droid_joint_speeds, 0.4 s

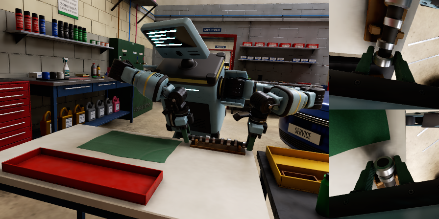R joints 135 2 -106 103 117 -60 172, 335 97 35, -30 18 -93, -95 -17 28, 39. L joints 136 92 -107 136 102 -93 -35, 287 366 39, -25 -13 -96, -95 -17 27, 39. Torso joints 305. Base. Camera 1301 417 354, -89 -41 -19, -43 90 6

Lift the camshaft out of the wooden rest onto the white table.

[0.13, 0.21, 0.12, 0.14, 0.08, -0.13, -0.02, 1.00, 0.10, -0.18, 0.21, 0.04, 0.25, -0.11, 0.25, 0.74, 0.000, 0.000, 0.000, 0.000]
